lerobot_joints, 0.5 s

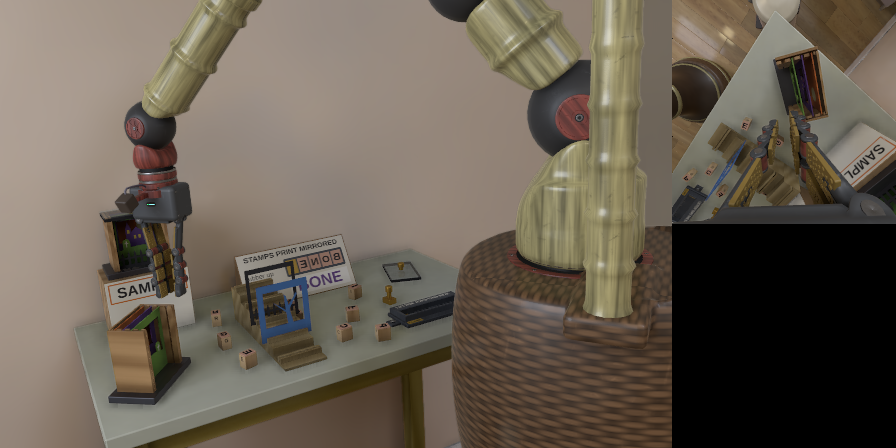R joints -8 37 18 81 1 44 91, 692 97 169, 0 1 -100, 99 11 0, 17. Torso joints 294. Base. Camera -96 861 539, 49 -83 -26, -87 -49 -7
{"j1.pos": -7.9, "j2.pos": 37.4, "j3.pos": 17.6, "j4.pos": 80.8, "j5.pos": 1.0, "j6.pos": 43.7, "j7.pos": 90.7, "grip.pos": 13, "t1.pos": 294.3, "forward.pos": 0.0, "left.pos": 0.0, "turn_left.pos": 0.0}

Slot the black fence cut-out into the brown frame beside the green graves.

{"j1.pos": 0.3, "j2.pos": 29.5, "j3.pos": 20.0, "j4.pos": 88.9, "j5.pos": 0.6, "j6.pos": 41.3, "j7.pos": 104.6, "grip.pos": 18, "t1.pos": 294.3, "forward.pos": 0.1, "left.pos": 0.0, "turn_left.pos": 0.0}
